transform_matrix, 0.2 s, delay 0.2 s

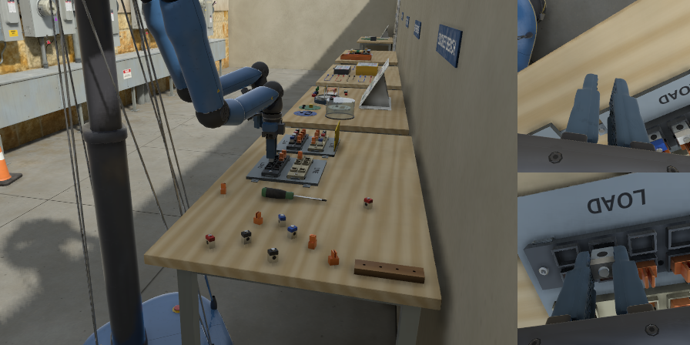R 439 41 66, 0 0 -100, 57 82 0, 21. L 501 339 97, 0 1 -100, 97 26 0, 14. Base. Camera -138 -1402 564, 32 88 -34, 94 -34 0
right matrix: -0.819 0.574 0.002 0.439 0.574 0.819 -0.002 0.041 -0.002 0.000 -1.000 0.066; gripper: 0.021
left matrix: -0.256 0.967 0.001 0.501 0.967 0.256 0.006 0.339 0.006 0.002 -1.000 0.097; gripper: 0.014
base: 0.000 0.000 0.000

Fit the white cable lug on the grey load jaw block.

right matrix: -0.819 0.574 0.002 0.438 0.574 0.819 -0.002 0.041 -0.002 -0.001 -1.000 0.052; gripper: 0.000
left matrix: -0.256 0.967 0.001 0.501 0.967 0.256 0.007 0.339 0.006 0.002 -1.000 0.097
